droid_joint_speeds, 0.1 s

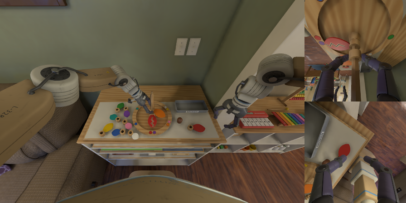R joints 107 51 -119 107 -72 6 -67, 370 -365 163, 0 0 -100, -86 -52 0, 43, tips 0 -30 146, 0 29 147. L joints 86 2 -114 52 -41 27 -27, 490 4 113, 1 -50 -87, 100 1 0, 25, tips 0 21 145, 0 -21 146. Torso joints 628. Base. Head 0 49. Camera 96 -2 635, 66 0 -75, 0 -100 0

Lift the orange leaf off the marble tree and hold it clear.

[0.00, 0.00, 0.00, 0.00, 0.00, 0.00, 0.00, 0.66, 0.000, 0.000, 0.000, 0.000, 0.000, 0.000, 0.56, 0.18, 0.29, 0.46, -0.41, 0.08, 0.24, 0.92, 0.000, 0.000, 0.000, 0.000, 0.000, 0.000, 0.000, 0.000, 0.000, 0.00, 0.00, 0.00]
